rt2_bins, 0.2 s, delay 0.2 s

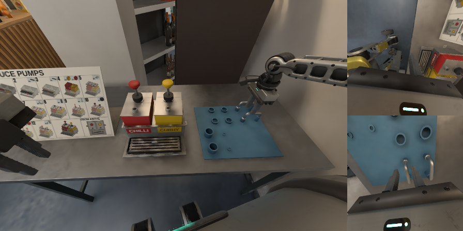R 396 -473 857, -1 1 -100, 97 -25 -1, 34. L 280 200 1031, 0 0 -100, 92 -38 0, 22. Base. Head -17 49. Camera 115 -23 1267, 63 -19 -75, -29 -96 0

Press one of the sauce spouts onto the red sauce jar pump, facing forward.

0 128 128 114 128 128 128 177 128 128 128 128 128 128 204 128 128 128 128 128
